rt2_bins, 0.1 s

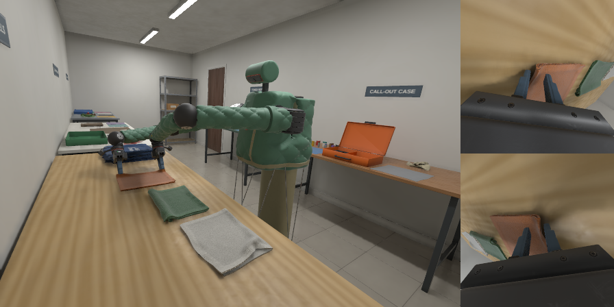R 845 -291 834, 0 53 -85, 0 -85 -53, 28. L 612 -291 831, 0 54 -84, 0 84 54, 28. Base. Camera 984 1009 1264, -55 -80 -24, -83 55 6

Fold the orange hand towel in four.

0 128 128 128 128 128 128 190 128 128 128 128 128 128 189 128 128 128
